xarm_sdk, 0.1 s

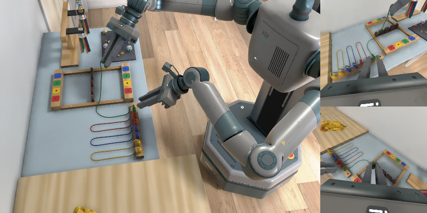R 713 -304 930, 71 22 -67, 29 -96 -1, 12. L 659 -117 843, 56 -49 -66, -66 -75 0, 21. Base. Camera 981 553 1723, -33 -54 -77, -86 51 1
right.set_servo_cartesian([713.2, -304.0, 930.1, -179.5, -47.9, 16.2])
right.set_gripper_position(81)
left.set_servo_cartesian([659.3, -116.6, 843.5, 179.9, -48.6, -41.0])
left.set_gripper_position(138)
base.move(0.0, 0.0, 0.0)

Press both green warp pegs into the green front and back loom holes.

right.set_servo_cartesian([720.2, -325.6, 934.7, -179.4, -47.8, 13.6])
right.set_gripper_position(0)
left.set_servo_cartesian([672.8, -129.5, 810.3, 179.9, -48.6, -41.0])
